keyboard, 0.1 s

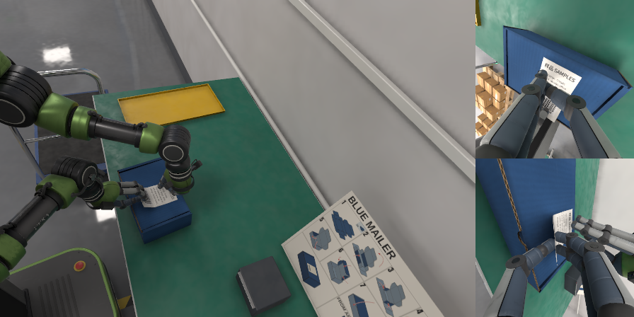R -169 807 479, 69 61 39, 53 -79 30, 0, tips 0 -5 145, 12 7 146, -12 6 147. L -89 799 511, -31 91 28, 63 42 -65, 0, tips 0 -17 141, 12 -20 157, -12 -20 158. Base. Camera 913, 12 76 63, 99 -16 0

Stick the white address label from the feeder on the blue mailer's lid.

L> f4 s1
